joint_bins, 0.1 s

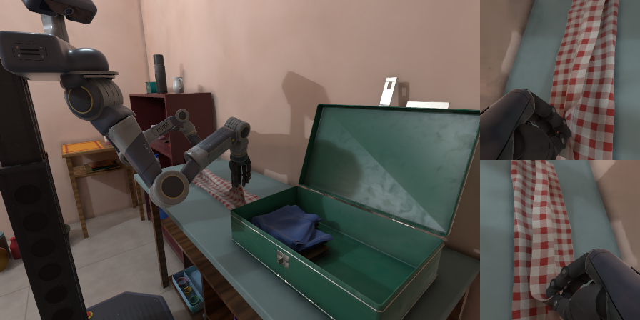R joints 44 39 -49 86 48 -91 -39, 500 -221 91, -12 -15 -98, 60 78 -19, 0, tips 16 47 121, 26 53 125, 4 54 125, -13 47 122, -28 50 109. L joints 15 33 -21 85 30 -96 -39, 516 149 91, -12 15 -98, -61 77 19, 0, tips 15 -51 120, 22 -55 125, 4 -52 124, -13 -49 121, -28 -51 109. Torso joints 592. Base. Camera 5 -975 450, 54 79 -28, 82 -57 -3

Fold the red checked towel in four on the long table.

126 130 125 122 127 132 128 0 128 128 128 128 128 128 128 128 128 128 128 128 128 128 128 127 130 127 121 127 132 127 1 128 128 128 128 128 128 128 128 128 128 128 128 128 128 128 128 128 128 128
